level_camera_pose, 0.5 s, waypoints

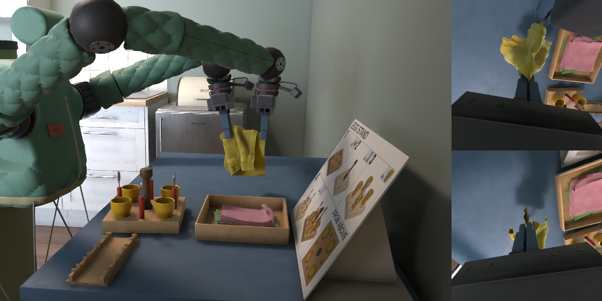R 116 231 1243, -4 100 1, -17 0 -98, 2. L 11 233 1263, 18 98 -12, -17 -9 -98, 2. Base. Camera 419, 0 22 98, 100 -2 0
R529558561496600501483500402002 L503558566518598488483491402002 B500500500

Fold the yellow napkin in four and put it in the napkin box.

R531557545496600501483500401005 L505557548520596480491482402000 B500499500
